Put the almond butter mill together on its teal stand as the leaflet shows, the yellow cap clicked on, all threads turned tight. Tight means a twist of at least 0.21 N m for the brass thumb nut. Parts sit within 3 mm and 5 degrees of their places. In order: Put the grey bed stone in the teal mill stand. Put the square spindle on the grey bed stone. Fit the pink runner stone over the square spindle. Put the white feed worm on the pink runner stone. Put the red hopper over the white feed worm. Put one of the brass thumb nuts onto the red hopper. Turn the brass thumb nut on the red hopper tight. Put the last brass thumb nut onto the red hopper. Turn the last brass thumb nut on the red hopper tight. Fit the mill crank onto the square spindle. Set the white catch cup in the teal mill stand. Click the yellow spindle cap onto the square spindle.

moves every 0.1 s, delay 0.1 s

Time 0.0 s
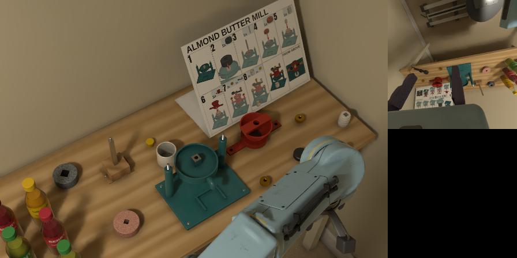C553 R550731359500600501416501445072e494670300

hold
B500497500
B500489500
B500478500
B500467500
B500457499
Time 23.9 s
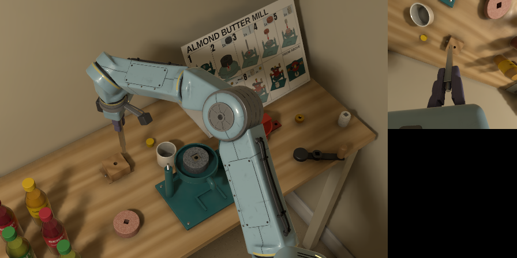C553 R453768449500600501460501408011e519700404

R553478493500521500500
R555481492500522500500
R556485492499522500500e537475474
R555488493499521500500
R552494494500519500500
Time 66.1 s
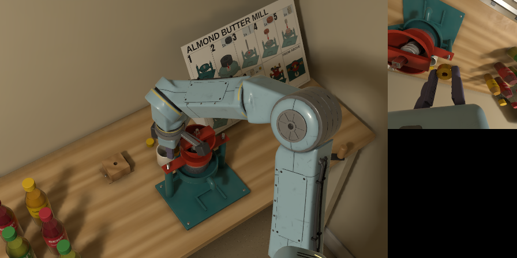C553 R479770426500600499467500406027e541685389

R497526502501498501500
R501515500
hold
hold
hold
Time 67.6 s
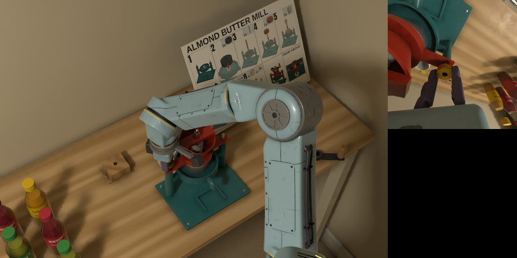C553 R478784427500600500471501404027e538689395

hold
hold
R498501501500523500500e496500499
R496501503500546500500
R495501504500554500500
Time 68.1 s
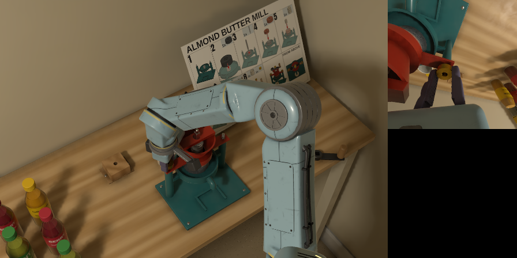C553 R477784428500600500449500414026e538689395

R496501505500554500500
R497501505500554500500e487497494
R498501506500554500500e489497495
R499501506500554500500e488497494
R500501506500554500500e488497493
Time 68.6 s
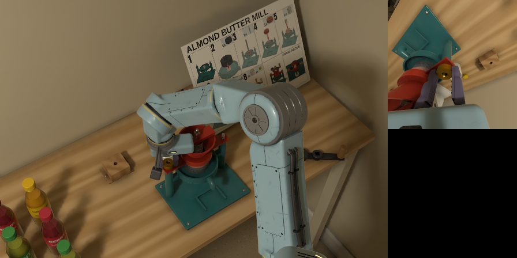C553 R475784431500600500400500509026e529686391

R501501506500554500500e489497493
R502501505501554500500e489497493
R503501504501554500500
R504501504500554500500
R505501503500554500500
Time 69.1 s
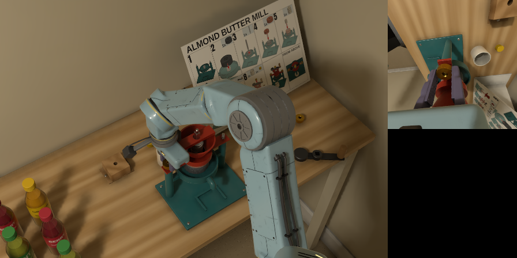C553 R477784434500600500456500590026e523685386

R505501502501554500500
R505501500501554500500e492497491
R505501499500554500500
R505501498501555500500
R504501498501550500500
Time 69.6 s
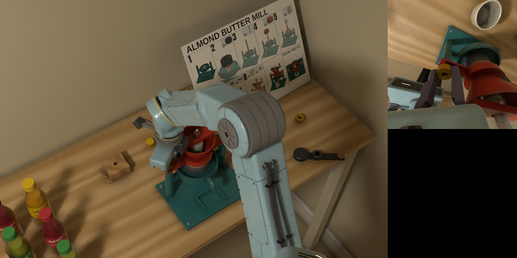C553 R481784433499600500553500585026e518683381

R502501499501532500500
R500501500501511500500
hold
hold
R497501504500476500510
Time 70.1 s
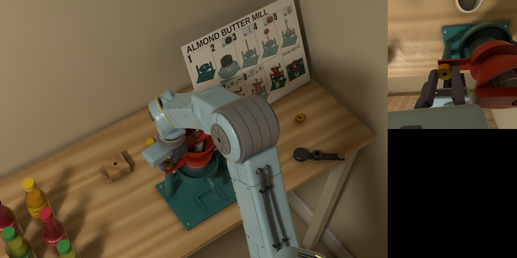C553 R481784433499600501575500566026e516682379

R495501507500452500508e510505513
R493501505500441500500e512505515
R493499502500441500500e511504513
R492500500500440500500e509504511
R492501499500441500500e509505511
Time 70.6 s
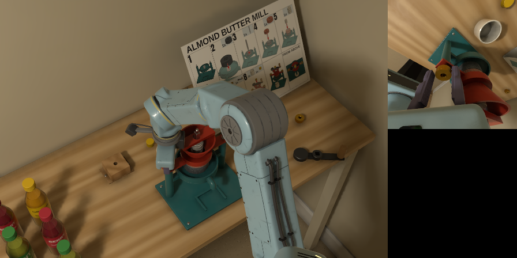C553 R478785435499600500484500599035e521684386

R492500496500441500500e510505510
R494500495500442500500
R495500493500441500500
R496500493500442500500
R498500492500442499500e512504509
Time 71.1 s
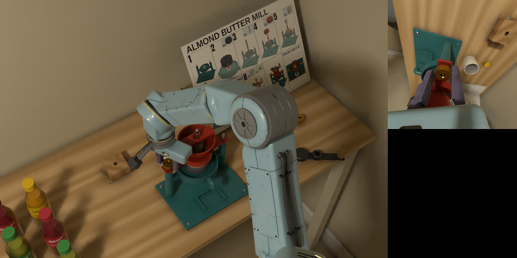C553 R475784432499600500408499539035e526686389

R500500492500441499500
R503500492499442500500
R504500492499444500500
R505500494500444500500e515504508
R506501495500444500500e517505509
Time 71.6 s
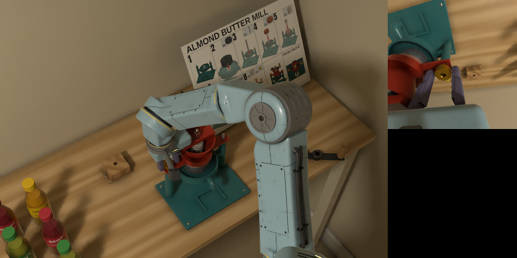C553 R475784428500600500423500436035e533688393

R507501497500444500500e517506509
R507500498500446500500
R507500499499447500500e518508511
R506500502499448500500e519511514
R505500504500455500496e515510511
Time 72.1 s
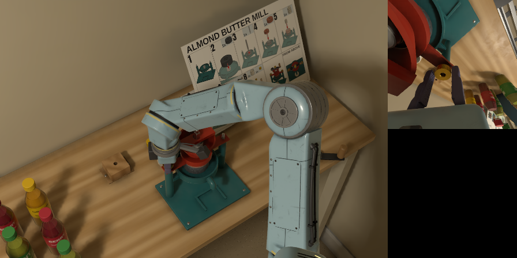C553 R479784427500600500515500401035e542691398

R503500503500474500500e508506506
R500500501500499500469e497498497
R497500500500526500500e485489488
R494500499501546500500
R494500500501554500500
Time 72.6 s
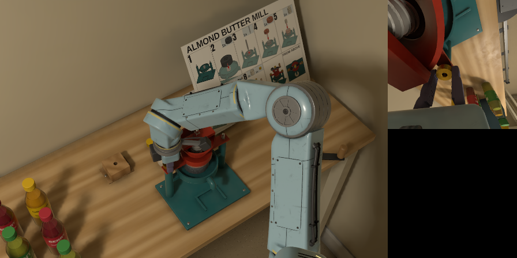C553 R479785427501600500522500402027e544692398

R494500501500555500500
R494500502500555500500e485495492
R494500503501556500500e485496493
R495500504501555500500
R496500505500556500500
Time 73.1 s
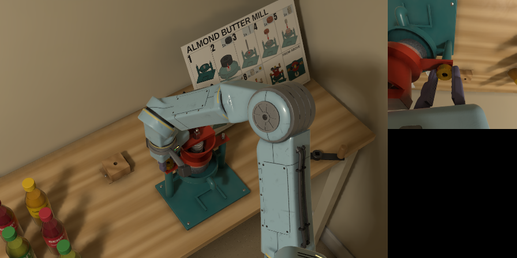C553 R476785429500600500420500440027e533687392

R497500506500557500500
R499500506501558499500
R500500506500559499500e488498493
R501500506500559500500e490498494
R503500506500560500500e489497493
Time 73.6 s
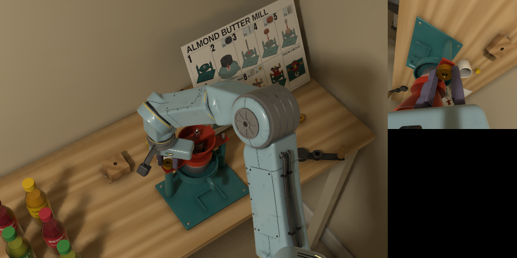C553 R476785432500600500406500534027e527686389

R504500505500559500500e489497492
R505500504500560500500e489497491
R505500503500558500500e490497490
R506500501501558500500e490496490
R506500500500559500500e490496490
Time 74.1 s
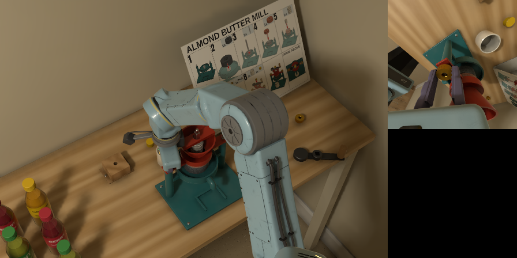C553 R479785434499600500501500600027e520684383

R505500499500558500500e490497489
R505500497501558500500e490497488
R503500498500543500500
R501500499500521500500
hold
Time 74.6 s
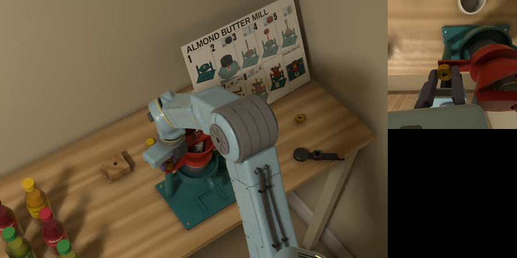C553 R481785433499600500575500567027e515682379

hold
R497500504500476500510
R495500506500452500508
R493500506500442500500
R493500503500441500500e511504513
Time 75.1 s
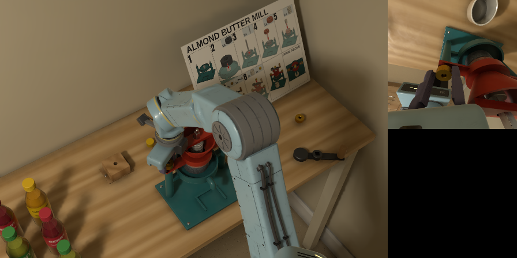C553 R479785435500600500528500596035e517683382

R492500500500440500500e512504513
R492500498500440500500e511504512
R492500496500441500500
R494500495499442500500
R496501494499442500500
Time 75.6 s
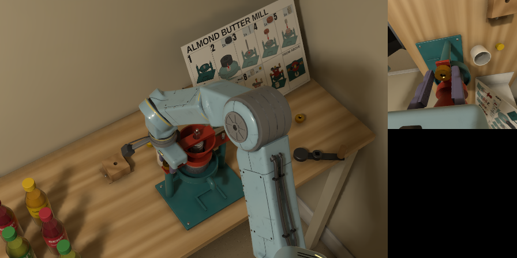C553 R475785433500600500426500567035e523685388

R497501493500441500500
R498500492500441500500e513503507
R500499491500441500500e515504508
R502500492500442500500e515503508
R503500492500443500500e514503507
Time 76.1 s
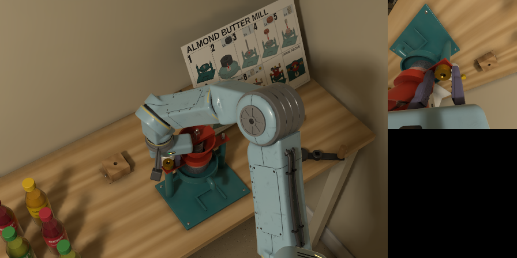C553 R475785429500600500407500463035e531687392

R505501494500444500500e514504507
R506500495500444500500e515504507
R507500497500444500500e516505508
R507500499499445500500e516506509
R506500501500459500496e512506508
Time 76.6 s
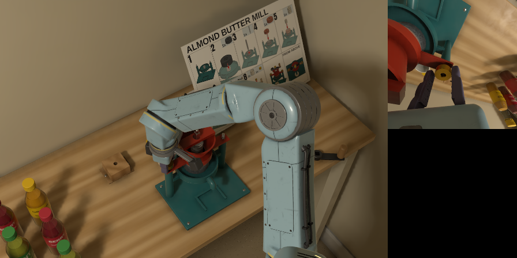C553 R478785427500600500486500401035e539689396

R503500501500481500500
R499500501500507500466
R496500502500533500500
R494500502501550500500
R494500503501555500500
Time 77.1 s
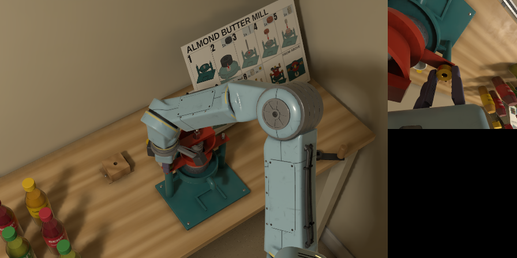C553 R477785427500600500462500407027e537689394

R494500504500557500500e485496493
R495500505500557500500e486497494
R496500506500558500500e486497493
R498500507500558500500e486497493
R499500507500559500500e487497492
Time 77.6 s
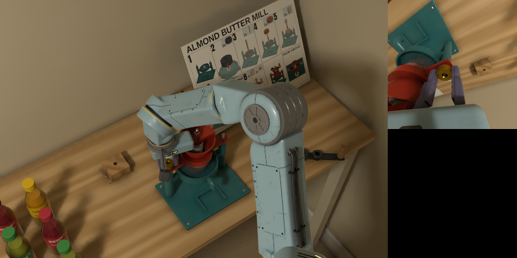C553 R475785430500600500401500490027e529687391

R501500507500559499500e487497492
R502500507500559499500e488497492
R504500506500560499500e489496492
R505500505500559499500e489496491
R506500503500559499500e489496490
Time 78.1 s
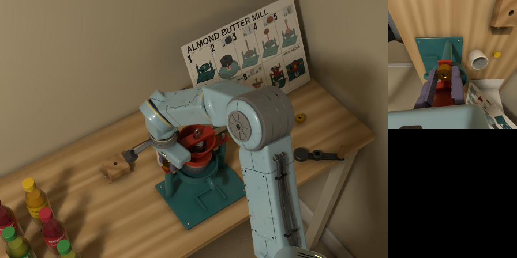C553 R477785433499600500438500578027e524685387

R506500502500560500500e490496489
R506500501500559500500e490496489
R507500499500559500500e490496489
R506500498500557499500e490496489
R505500497500553499500e491497489
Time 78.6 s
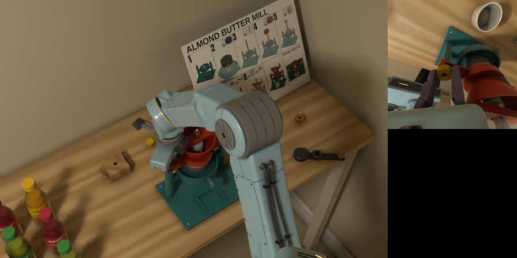C553 R480785434499600500552500585027e517683381

R503500498500533500500
R501500499501512500500
hold
hold
R498500503500476500510
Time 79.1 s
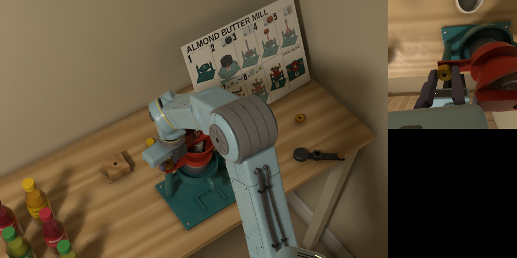C553 R481785433499600501575500566027e515682379

R496500506500452500508
R494500505500443500500
R492500502500442500500
R492500500500441500500e511504512
R492500499500441500500e512505513
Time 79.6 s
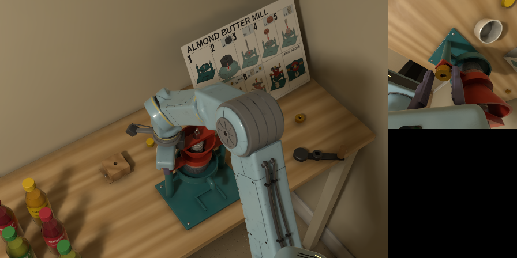C553 R478785434499600500483500599035e520684385

R493500497500441500500e510504511
R493500494500441500500e509503509
R495500493500442500500e510503508
R497500493500441500500e511504508
R498500492500441499500e512503507
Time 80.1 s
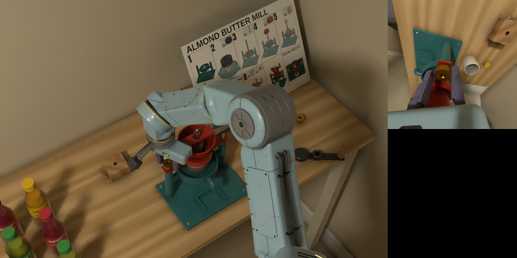C553 R475785432499600500408499539035e525686389

R500500491500441499500
R502501492499442500500
R504500493499442500500
R505500494500443500500e516504508
R506500494500443500500
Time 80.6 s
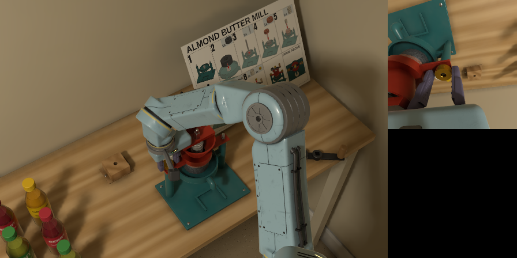C553 R476785428501600500431501428035e534688393

R507500497500445500500
R507500499499445500500
R505500501499459500496
R503501502500480500500
R499500501500508500465e500501501
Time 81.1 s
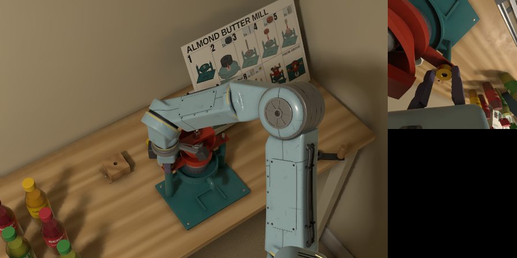C553 R479785427501600500502500400032e540690396

R496500501500534500500
R494500502501549500500
R494500503501554500500
R495500504501556500500e486496493
R496500505501557500500
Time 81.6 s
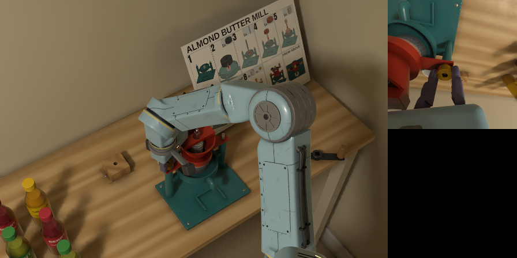C553 R476785428500600500427500431026e534688393

R497500506501557500500
R498500506501558500500
R499500507501559500500
R501500507500559500500e488497493
R502500506500560500500e490498494
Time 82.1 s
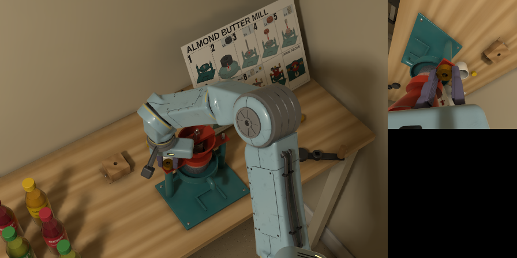C553 R475785431499600500403500523026e527686390

R503500506500560499500e489497492
R504500505500559499500e489497491
R505500503500558500500e490496491
R506500502500558500500e490496490
R506500501500560499500e489496489
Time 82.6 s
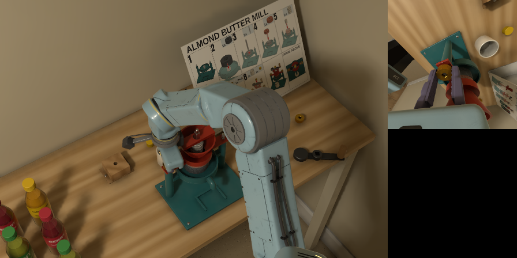C553 R478785434499600500488500599026e520684385

R506500500500560499500e490496489
R506500498500558500500
R505500497501553500500
R503500498501533500500
hold
